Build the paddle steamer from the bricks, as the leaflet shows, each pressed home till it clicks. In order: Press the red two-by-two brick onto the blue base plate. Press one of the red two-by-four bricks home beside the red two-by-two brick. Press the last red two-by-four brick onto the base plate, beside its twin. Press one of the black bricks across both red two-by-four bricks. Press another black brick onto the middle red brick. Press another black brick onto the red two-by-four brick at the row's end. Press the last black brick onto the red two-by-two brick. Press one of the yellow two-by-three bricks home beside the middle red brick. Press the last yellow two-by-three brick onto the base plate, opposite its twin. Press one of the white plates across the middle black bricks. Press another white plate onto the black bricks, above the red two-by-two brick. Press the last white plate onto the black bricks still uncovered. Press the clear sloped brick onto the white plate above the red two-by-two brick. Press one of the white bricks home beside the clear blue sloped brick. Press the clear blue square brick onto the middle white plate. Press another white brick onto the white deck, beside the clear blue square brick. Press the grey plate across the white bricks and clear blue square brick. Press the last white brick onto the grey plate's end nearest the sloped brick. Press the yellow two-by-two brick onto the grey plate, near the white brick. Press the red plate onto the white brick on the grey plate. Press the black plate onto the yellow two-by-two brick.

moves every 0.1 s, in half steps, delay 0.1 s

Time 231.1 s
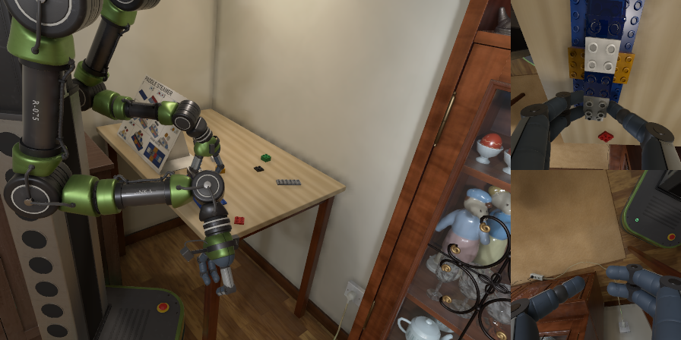C528 R493658395499599488448509585025t500478630i512520630m488520630e399605405 L474655510506598482585504552025t500521644i512479645m488479645e372594528

L498518501
L498520501
Lt500477491i500518494m500518494
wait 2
L498514501
L498508501
L498502501
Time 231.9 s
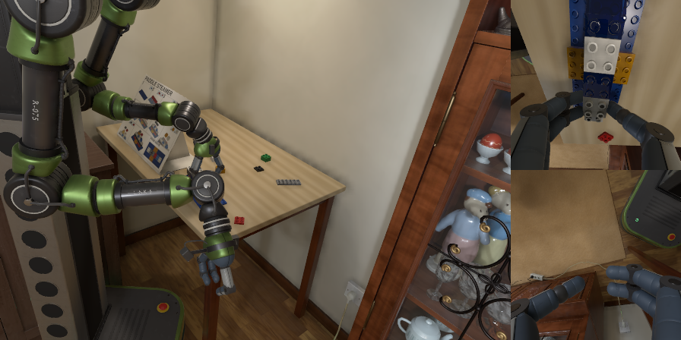C528 R493658395499599488448509585025t500478630i512520630m488520630e399605405 L474655510506598482585504552025t500521643i512478645m488478645e372594528

L498498501t500483494i500514496m500514496
Lt500494498i500505499m500505499
Lt500501500i500499500m500499500
Lt500502500i500498500m500498500
Lt500503500i500498500m500498500
L500500500
Li500499500
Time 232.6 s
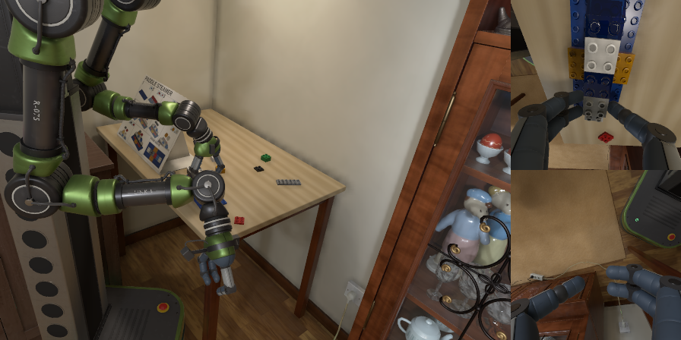C528 R493658395499599488448509585025t500478630i512520630m488520630e399605405 L474655510506598482585505552031t500524644i512476646m488476646e372594528

Li500499500m500499500
Lt500502501i500498500m500498500
L499494498t500503501i500498500m500497500
L499488498t500504502i500498501m500498501
L500474500t500503501i500498501m500498501
L500462500
L500454500
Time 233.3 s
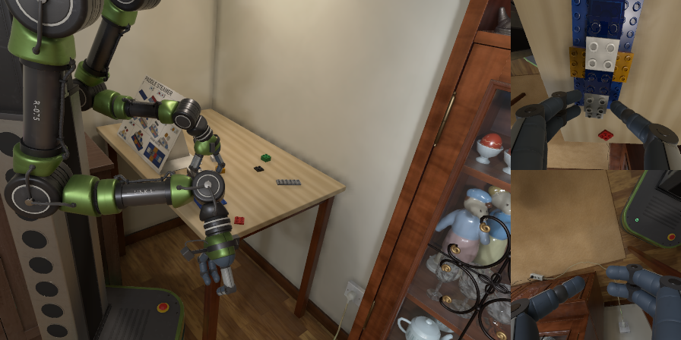C528 R493658395499599488448509585025t500478630i512520630m488520630e399605405 L474652510506598482585504552039t500528645i512472647m488472647e372594529

L498454501
L498468501
hold
hold
hold
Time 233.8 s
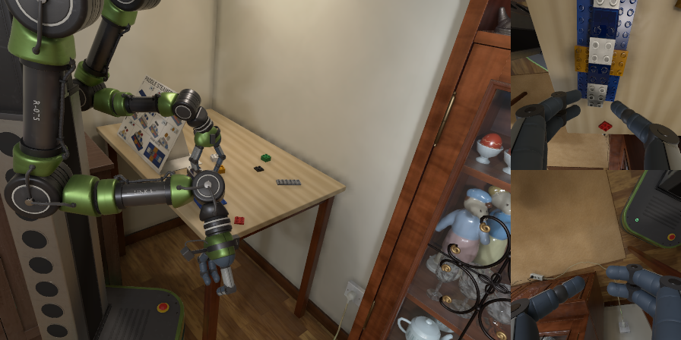C528 R493658395499599488448509585025t500478630i512520630m488520630e399605405 L474646510506598482585505552040t500529645i512472647m488472647e372594528

hold
Lt500503501i500497501m500498501
Lt500514504i500487503m500487503
Lt500526504i500475503m500475503
Lt500539500i500462500m500462500
Lt500532497i500465497m500465497
Lt500522496
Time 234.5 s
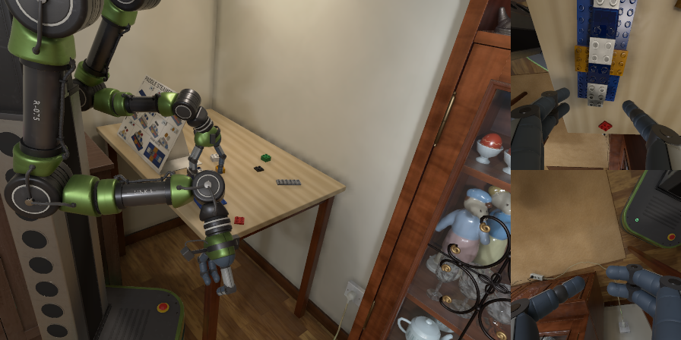C528 R493658395499599488448509585025t500478630i512520630m488520630e399605405 L474645510506598482585505552086t500553650i512450651m488450650e372594528

Lt500510497
hold
hold
L508496502503492501500t500492500i500508500m500508500
L518492509503484501500t500488500i500511500m500511500
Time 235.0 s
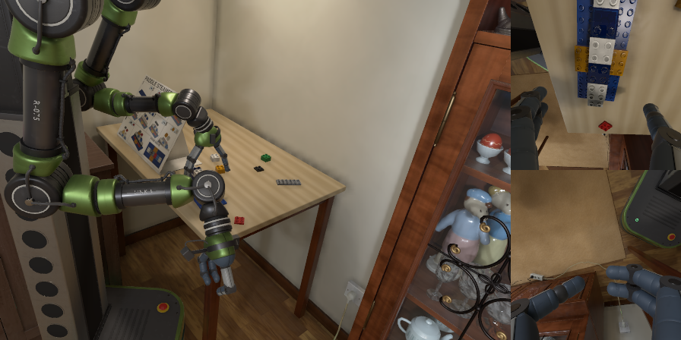C528 R493658395499599488448509585025t500478630i512520630m488520630e399605405 L474645510506598482585505552126t500574645i512427647m488427647e372594528

L539490518505472502500t500488500i500511500m500511500
L555492527505462502500t500489499i500510499m500510499
L571496535506458503500t500489499i500510499m500510499
L580502539506458503500t500489500i500510500m500511500
L584506539506460503500t500488500i500512500m500512500
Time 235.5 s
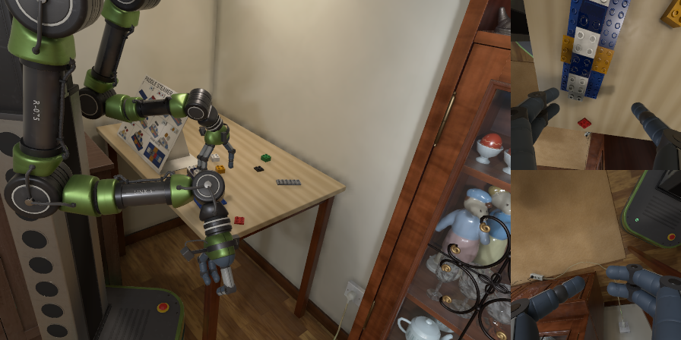C528 R493658395499599488448510585025t500478630i512520630m488520630e399605405 L484644515508599487572504569094t500556645i512445647m488445647e381599526

L585510541506462503500t500487495i500512497m500512497
L585512541505466504500t500488492i500512494m500512493
L583514542504468503500t500487485i500513487m500513487
L583516542504468503500t500488488i500512487m500512487
L583516542504468503500t500489492i500511490m500511491
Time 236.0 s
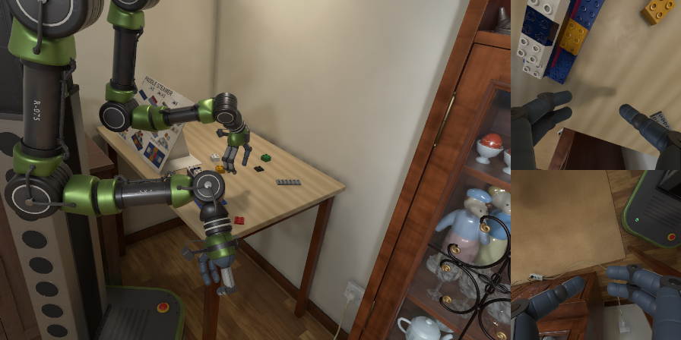C528 R493658395499599488448509585025t500478630i512520630m488520630e399605405 L501647523508599491552503585056t500537635i512464638m488464638e401606520

L583518542505470504500t500489497i500510495m500510495
L583518542504470503500t500500499i500499500m500499500
L583520542504470503500t500491496i500506497m500506497
L583520542504470503500t500498499i500502499m500502499
L583520542505470504500t500491496i500508497m500508497
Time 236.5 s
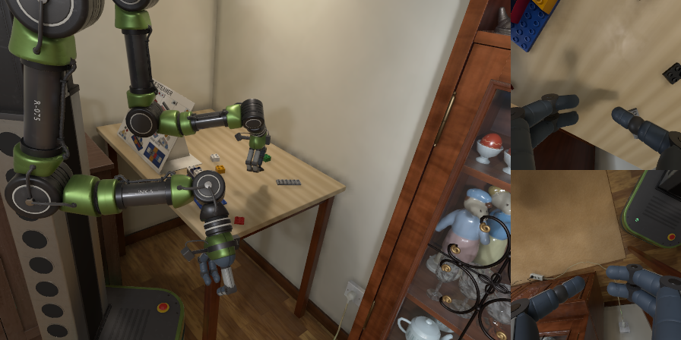C528 R493658395499599488448509585025t500478630i512520630m488520630e399605405 L517650531507600495534503594038t500527629i512472631m488472631e421607519

L582520540505468504500t500500502i500502501m500502501
L581522541502468504500t500497500i500503500m500503500
L581522541502466504500t500492497i500506498m500506498
L581522541502466504500t500501501i500500501m500500501
L580522539503464505500i500499501m500499501
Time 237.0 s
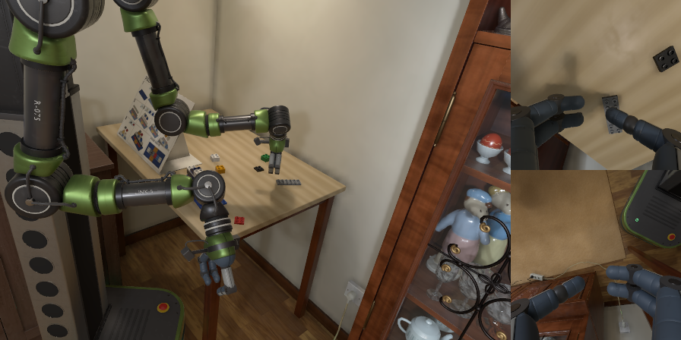C528 R493658395499599488448509585025t500478630i512520630m488520630e399605405 L535656540504600498510502599021t500518627i512480629m488480629e443604520

L573522536503464505500t500506503
L563518530503466505500
L546514523502472504500
L530508518501478502500
hold
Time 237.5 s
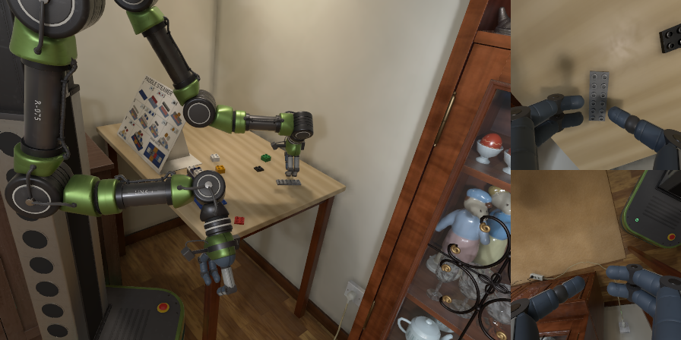C528 R493658395499599488448509585025t500478630i512520630m488520630e399605405 L549660547500600500487500599028t500523629i512478630m488478630e464596522

L505500504
L500498500500498500500
hold
hold
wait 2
L499514498t500496500i500504500m500504500
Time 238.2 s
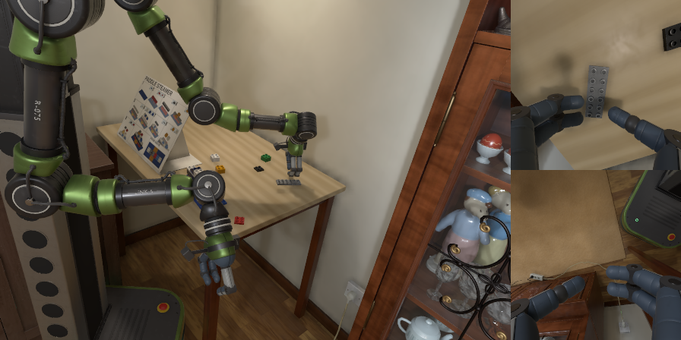C528 R493658395499599488448509585025t500478630i512520630m488520630e399605405 L550660547500600500483500599028t500523629i512478630m488478630e468593523

L498530496500502500500t500498499i500501499m500501499
L498542496t500497500i500503500m500503500
L499544498
L499538498t500497499i500503500m500503500
L499530498t500499500i500501500m500501500
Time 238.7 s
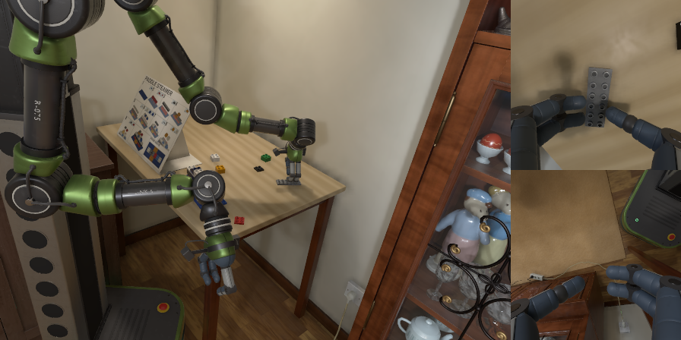C528 R493658395499599488448509585025t500478630i512520630m488520630e399605405 L550667547500600500484500599022t500520629i512481630m488481630e469593523

L497520499t500497499i500502499m500502499
L498512501t500500501i500500501m500500501
hold
Li500500501m500500501
L497500499
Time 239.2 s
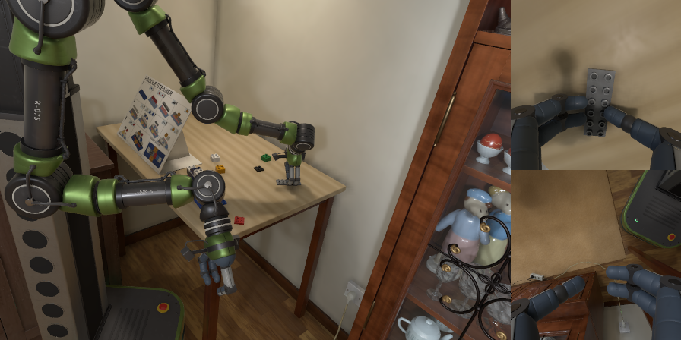C528 R493658395499599488448509585025t500478630i512520630m488520630e399605405 L551671547500600500484500599020t500519629i512482631m488482631e470592523

Lt500496500i500505500m500505500
Lt500495500i500506500m500506500
Lt500495500
Lt500499500i500501499m500501499
Lt500497498i500502498m500502498
Lt500495496i500504497m500504497
Lt500494496m500505497
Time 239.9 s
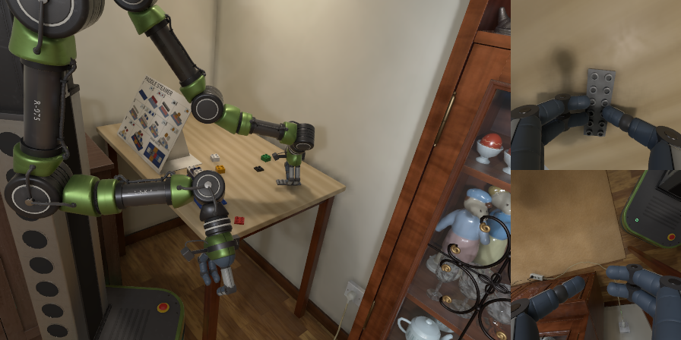C528 R493658395499599488448509585025t500478630i512520630m488520630e399605405 L550671547500600500484500599015t500516630i512485631m488485631e470592523

hold
hold
L498494501
L498488501
L498472501
L496460497500502500500t500496498i500503499m500504498
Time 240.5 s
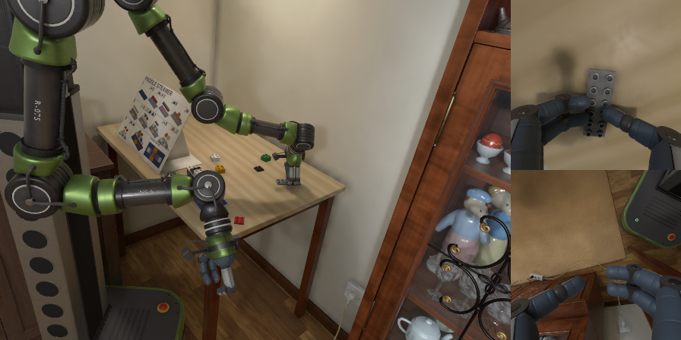C528 R493658395499599488448509585025t500478630i512520630m488520630e399605405 L550670547500600500484500599015t500516629i512485631m488485631e470592523

L480458492500514500500
L459460483500528500500
L429458472500542500500
L402452464500552500500
L382450456500554500500t500495498
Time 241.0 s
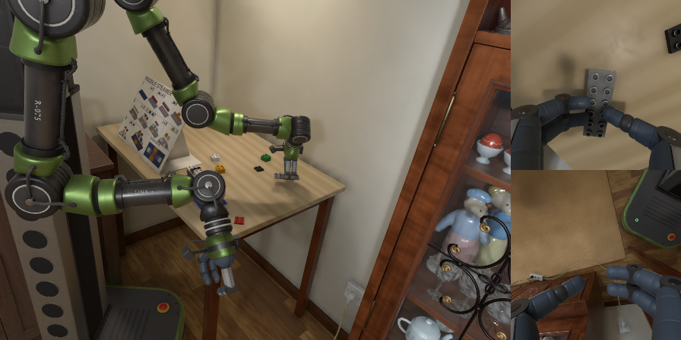C528 R493658395499599488448509585025t500478630i512520630m488520630e399605405 L546663545500600500496500600015t500516629i512485631m488485631e460598521

L373450452500552500500t500494497i500504498m500505497
L369452449500550500500
L367454450500546500500
L367458450500546500500
L366462449500544500500
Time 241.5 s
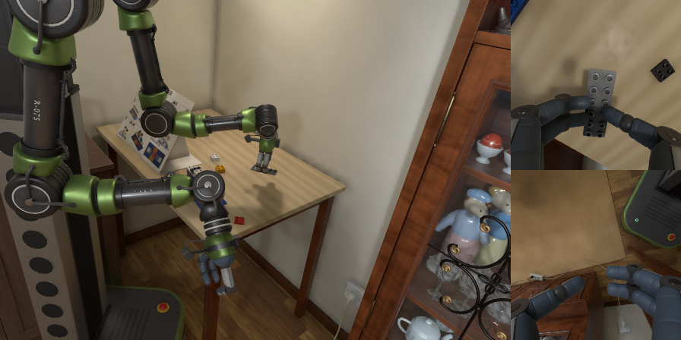C528 R493658395499599488448509585025t500478630i512520630m488520630e399605405 L521653536500600500531500595015t500516629i512485631m488485631e430607519

L365466449500544500500
L365470449499546503500
L365478449499548503500
L365486449498550501500
L370498451500550500500
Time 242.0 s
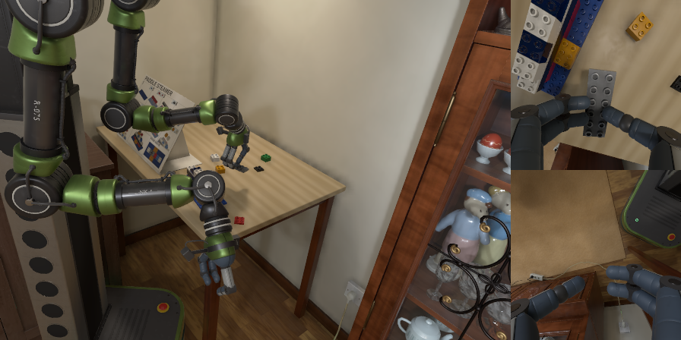C528 R493658395499599488448509585025t500478630i512520630m488520630e399605405 L494647525500600501560499580015t500516629i512485631m488485631e399605521

L379510455498550501500
L404518465498544501500
L431520476498536501500
L460516485498524501500t500495497i500503499m500504498
hold
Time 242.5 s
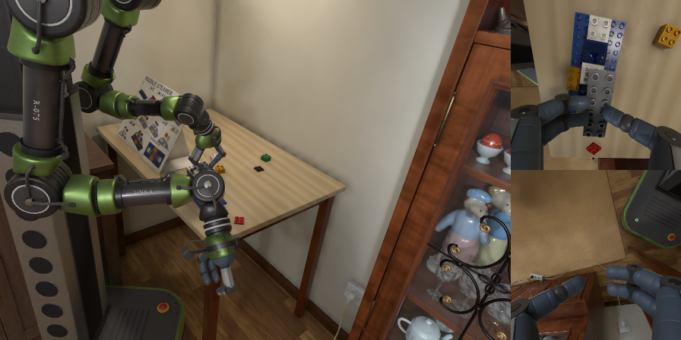C528 R493658395499599488448509585025t500478630i512520630m488520630e399605405 L472648517500600501582500557015t500516629i512485631m488485631e375596532

hold
Lt500496498
hold
hold
L500506500503496501500
L500512500504494500500
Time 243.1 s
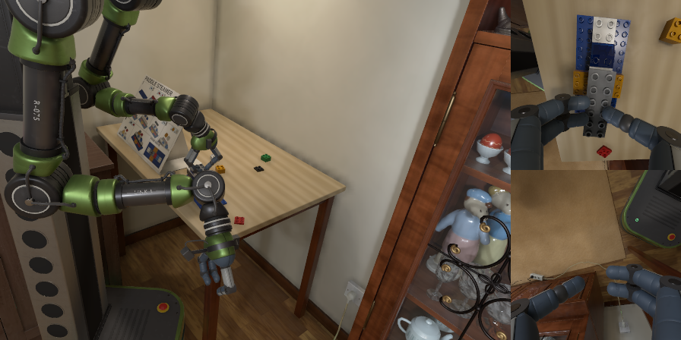C528 R493658395499599488448509585025t500478630i512520630m488520630e399605405 L470649516500600500585500552015t500516629i512485631m488485631e373594534

L500516500
L500514500
L500512500
L499508498
hold
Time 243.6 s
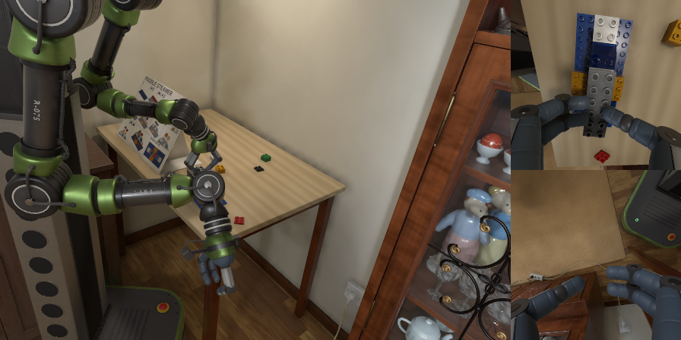C528 R493658395499599488448509585025t500478630i512520630m488520630e399605405 L470652516500600502584499554015t500516629i512485631m488485631e374595535

hold
Lt500495497
Lt500494497
Li500504499m500505498
L498502501
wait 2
L498508501
L498514501
L498522501
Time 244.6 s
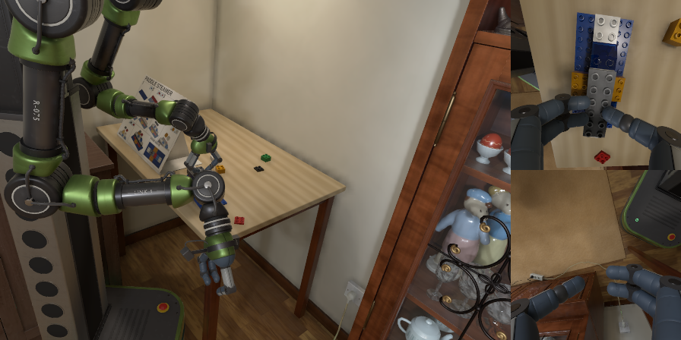C528 R493658395499599488448509585025t500478630i512520630m488520630e399605405 L470652516500600502584499554015t500516629i512485631m488485631e374595535

L496528500
L496534500499500503500
L496540500
L496540502
L496538502
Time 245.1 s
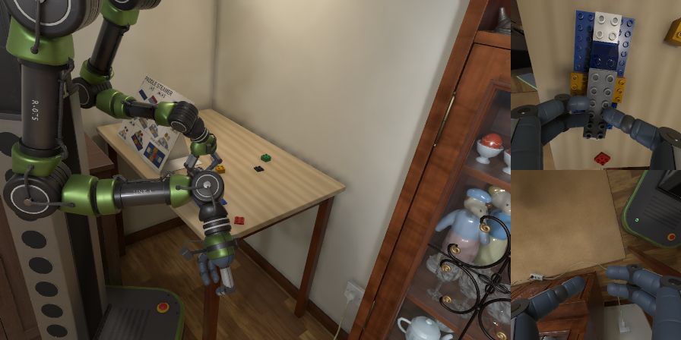C528 R493658395499599488448510585025t500478630i512520630m488520630e399605405 L470654516501600502584498554015t500516627i512485630m488484630e374595535

hold
hold
hold
L496526500
L496514500
L498504501
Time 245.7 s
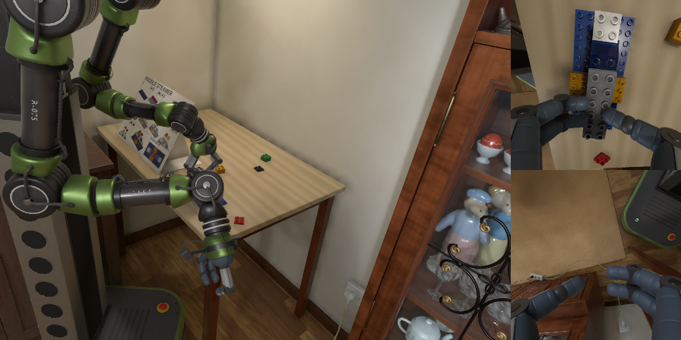C528 R493658395499599489448510585025t500478630i512520630m488520630e399605405 L470654516501600502584498554015t500517626i512484629m488484629e374595535

L498496501t500496500i500504500m500504500
L498494501t500499499i500501499m500501499
Lt500501499i500499499m500499499
Lt500502499i500497499m500497499
Lt500503499
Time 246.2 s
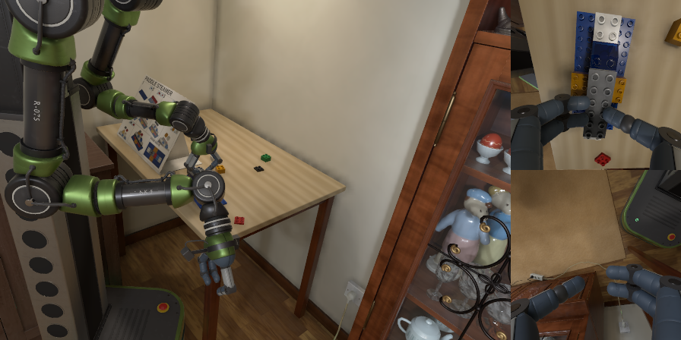C528 R493658395499599488448509585025t500478630i512520630m488520630e399605405 L470653516499600502584500554015t500517628i512485630m488484630e374595535

Lt500502500i500496500m500497500
Lt500502501m500497500
Lt500502502i500497501m500498501
Lt500502502m500498501
hold
Lt500501501
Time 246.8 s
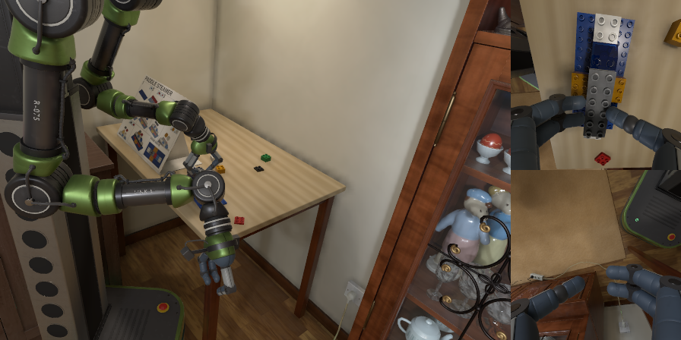C528 R493658395499599488448509585025t500478630i512520630m488520630e399605405 L470653516499600502584500554025t500521629i512479630m488479630e374595534

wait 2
L499496498t500501500
L499488498
L500474500
L504464503500498500500t500502500i500498500m500498500
L525464514500484500500
L551472527500466500500
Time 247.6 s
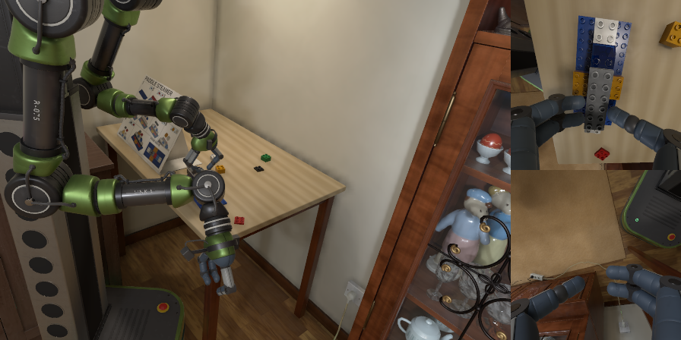C528 R493658395499599488448509585025t500478630i512520630m488520630e399605405 L470649516499600502584500555027t500523629i512479630m488479630e374595534

L575482553500446500500
L585490579500432500500
L578498606500424500500
L565506624502424499500
L544514635502426499500
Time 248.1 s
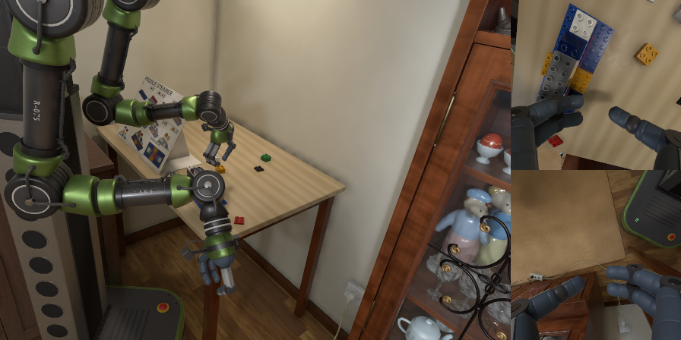C528 R493658395499599488448509585025t500478630i512520630m488520630e399605405 L484646530499600500555500583029t500524629i512477630m488478630e388602522

L526518640502428499500
L508524643502428499500
L493526642502430499500
L475530637502430499500
L459532632502430499500
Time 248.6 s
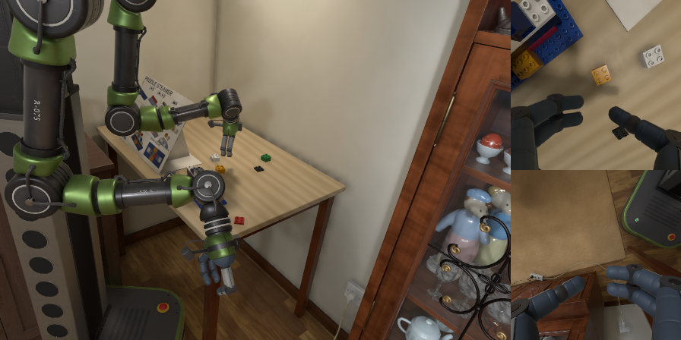C528 R493658395499599488448509585025t500478630i512520630m488520630e399605405 L489650558499600499508501600029t500524629i512477630m488478630e405606515

L442532621502432499500
L431528604502436499500
L435522578502446499500
L445516550503460501500
L465510528503476501500
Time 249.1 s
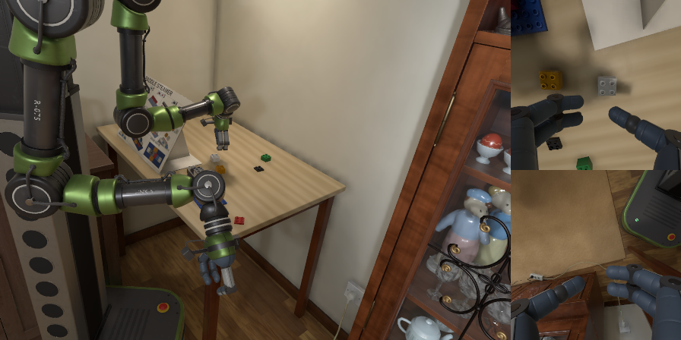C528 R493658395499599488448509585025t500478630i512520630m488520630e399605405 L478656579500600499465501594029t500524629i512477630m488478630e413607515

hold
hold
hold
hold
L498514496t500496500i500504500m500504500
L497530495t500498500i500501500m500501500
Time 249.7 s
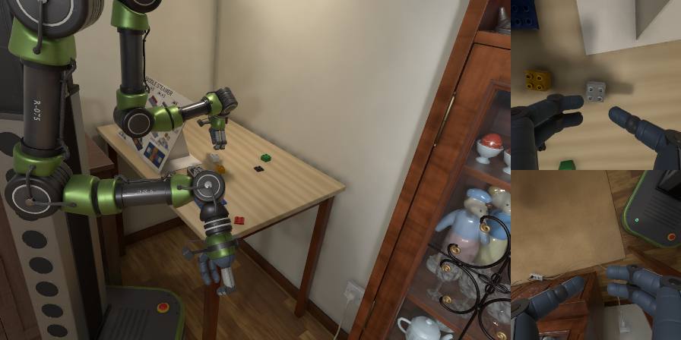C528 R493658395499599488448509585025t500478630i512520630m488520630e399605405 L475657582500600500458500591029t500524629i512477630m488478630e413607514

L497542495t500496498i500503499m500503499
L497544495t500499500i500501500m500501500
L498538496t500498499i500502499m500502499
L499532498t500499501i500502501m500502501
L499522498t500499500i500501500m500501500
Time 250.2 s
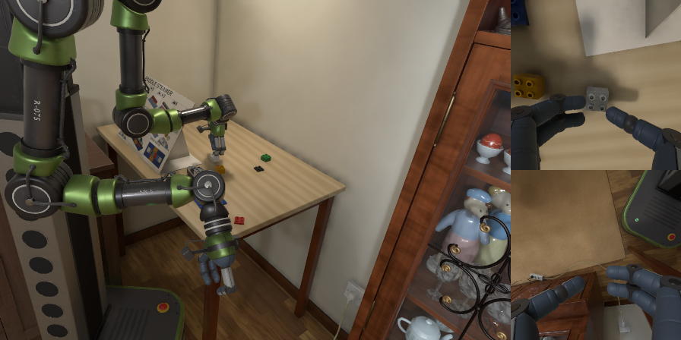C528 R493658395499599488448509585025t500478630i512520630m488520630e399605405 L475664581500600500458500591023t500520629i512480630m488480630e412607514

Lt500499501i500501501m500501501
L497506499t500498500i500501500m500501500
L497502499t500500501
hold
Lt500496500i500504500m500504500
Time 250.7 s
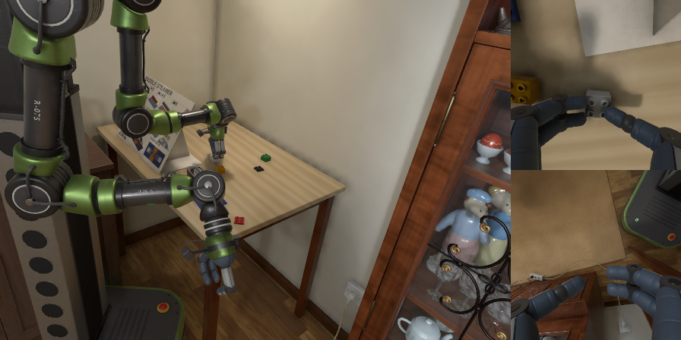C528 R493658395499599488448509585025t500478630i512520630m488520630e399605405 L474667581500600500458500591020t500519629i512482631m488482631e412607514

Lt500495500i500505500m500505500
Lt500495500i500505500m500505500
Li500502500m500502500
Lt500498498i500502499m500502499
Lt500495497i500503498m500503498
Lt500494496i500504497m500504497
hold
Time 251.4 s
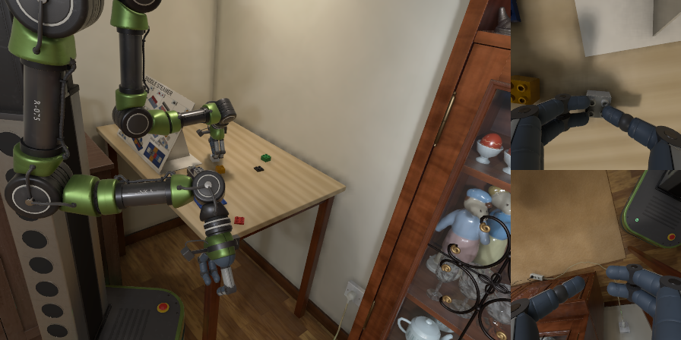C528 R493658395499599488448509585025t500478630i512520630m488520630e399605405 L474667581500600500458500591015t500516630i512485631m488485631e412607514

Lt500493496i500505497m500505497
Li500505498m500505498
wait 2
L500494500
L500488500
L500474500
L503462496500502500500
L519458481500518500500
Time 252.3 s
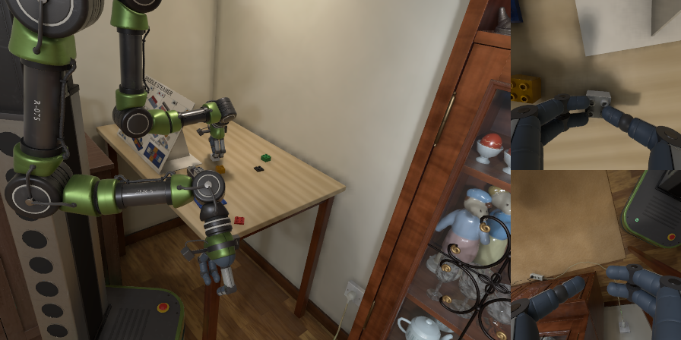C528 R493658395499599488448509585025t500478630i512520630m488520630e399605405 L475666581500600500458500591015t500516630i512484631m488484631e413607514

L540460461500538500500
L556456427500562500500
L558450399500576500500
L545444375500584500500
L525442363499586498500
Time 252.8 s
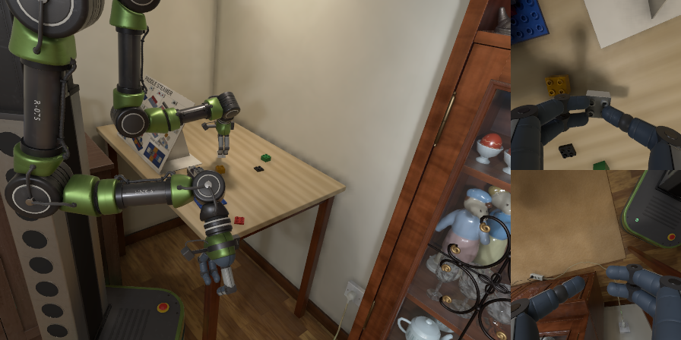C528 R493658395499599488448510585025t500478630i512520630m488520630e399605405 L482657572499600500484500599015t500516630i512484631m488484631e409607514

L500446355499586498500
L480450355499586498500
L458456357497586499500
L440462365497586499500
L422474378497584499500
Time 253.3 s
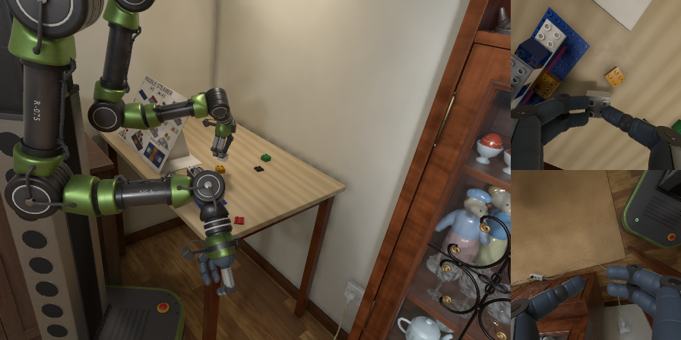C528 R493658395499599488448509585025t500478630i512520630m488520630e399605405 L483647543500600501543499590015t500516630i512484631m488484631e391603515

L412486397498580501500
L416498427498566501500
L433504454497550499500
L457504475497530499500
L478502489
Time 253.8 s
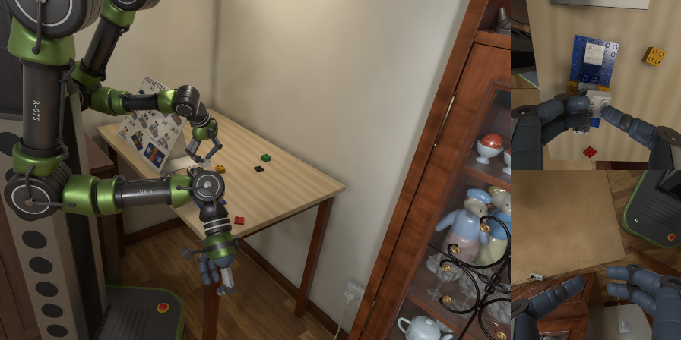C528 R493658395499599488448509585025t500478630i512520630m488520630e399605405 L468644524500600501582499558015t500516630i512484631m488484631e369593526

hold
hold
hold
L500508500501500502500
L500514500
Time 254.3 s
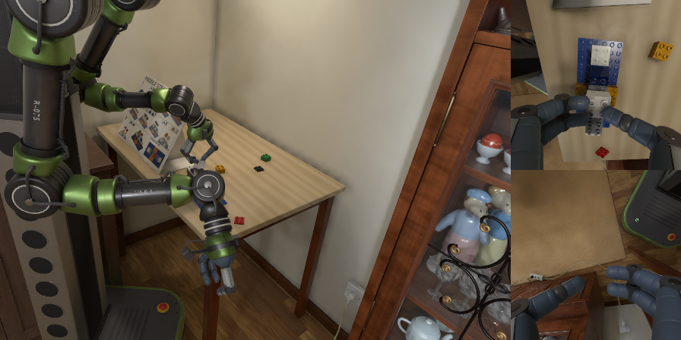C528 R493658395499599488448509585025t500478630i512520630m488520630e399605405 L465644523500600500585500552015t500516630i512484631m488484631e365590527

L500516500
L500514500
L500510500
L500508500
hold
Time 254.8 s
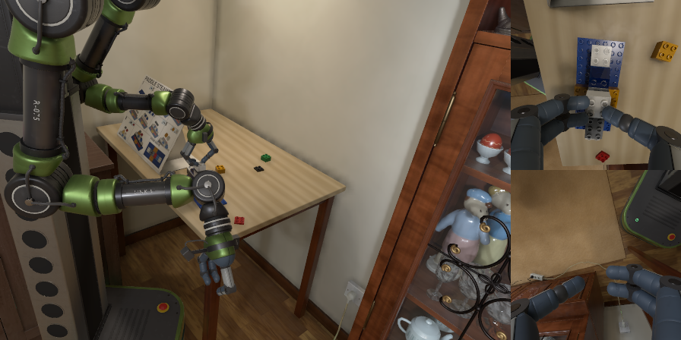C528 R493658395499599488448509585025t500478630i512520630m488520630e399605405 L465647523499600501585500552015t500516630i512484631m488484631e366591527

hold
hold
L499506498
L497508499
L497512499
L498514501
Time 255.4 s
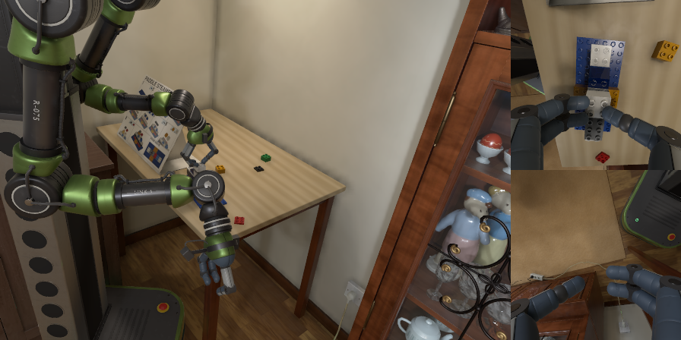C528 R493658395499599488448509585025t500478630i512520630m488520630e399605405 L466648523500600501585500552015t500516629i512484631m488484631e366591528

L497518499
L497518499
L497518499
L497518499499500503500
hold
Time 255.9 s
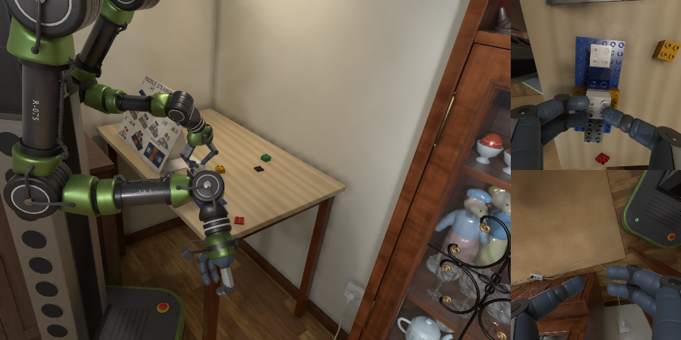C528 R493658395499599488448510585025t500478630i512520630m488520630e399605405 L465649523500600501585499552015t500516628i512484630m488484630e366590528

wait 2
L497512499
L497506499
L497500499
L499496498t500495499i500504499m500504499
Lt500498499i500501499m500501499
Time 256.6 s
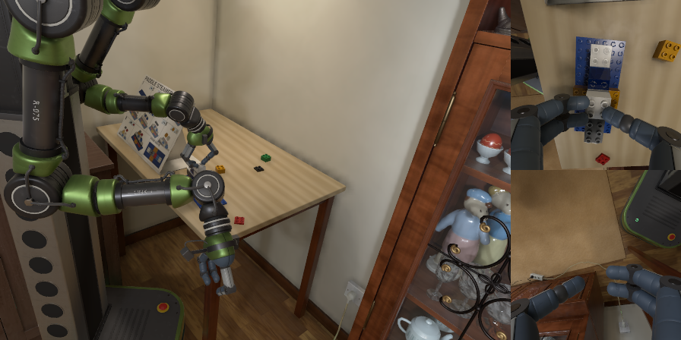C528 R493658395499599488448509585025t500478630i512520630m488520630e399605405 L465649523500600501585500552015t500516628i512484631m488484630e366591527

Lt500501500i500499500m500499500
L500498500t500503499i500498499m500498499
Lt500504500i500496500m500496500
Lt500504500i500495500m500496500
Lm500496500
